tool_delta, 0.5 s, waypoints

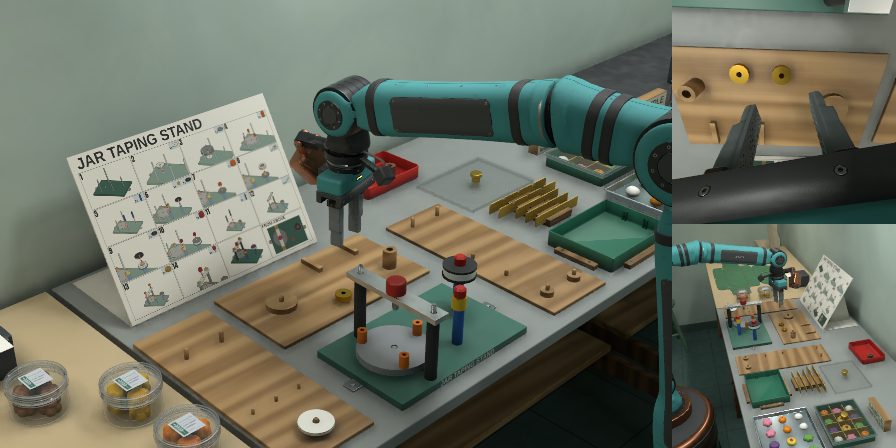R 15 862 1550, 0 100 0, -52 0 -85, 46. Base. Camera 997, 0 48 88, 100 0 0

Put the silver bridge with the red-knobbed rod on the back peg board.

R667600474501500525500 B500500500
